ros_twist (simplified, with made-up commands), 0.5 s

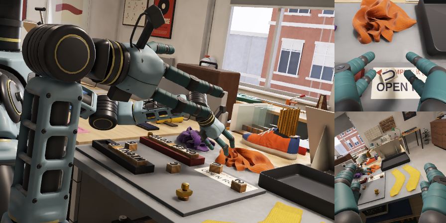R 383 -294 397, 85 51 -12, 44 -82 -37, 112, tips 19 -66 131, 19 66 131, -19 66 131, -19 -66 131. L 715 353 109, 61 34 -71, 49 -87 1, 52, tips 19 34 131, 19 -34 131, -19 -34 131, -19 34 131. Base. Camera 232 -885 458, 21 96 -19, 97 -19 13

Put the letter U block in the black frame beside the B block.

right_twist: {linear: {x: 0.000, y: -0.001, z: 0.000}, angular: {x: 0.00, y: 0.00, z: 0.00}}
right_gripper: {position: 0.112}
right_thumb: {thumb_x: 0.000, thumb_y: 0.000, thumb_z: 0.000}
right_index: {index_x: 0.000, index_y: 0.000, index_z: 0.000}
right_middle: {middle_x: 0.000, middle_y: 0.000, middle_z: 0.000}
right_ring: {ring_x: 0.000, ring_y: 0.000, ring_z: 0.000}
left_twist: {linear: {x: -0.003, y: 0.003, z: -0.043}, angular: {x: 0.00, y: 0.00, z: 0.56}}
left_gripper: {position: 0.052}
left_thumb: {thumb_x: 0.000, thumb_y: 0.000, thumb_z: 0.000}
left_index: {index_x: 0.000, index_y: 0.000, index_z: 0.000}
left_middle: {middle_x: 0.000, middle_y: 0.000, middle_z: 0.000}
left_ring: {ring_x: 0.000, ring_y: 0.000, ring_z: 0.000}
cmd_vel: {linear: {x: 0.000, y: 0.000}, angular: {z: 0.000}}
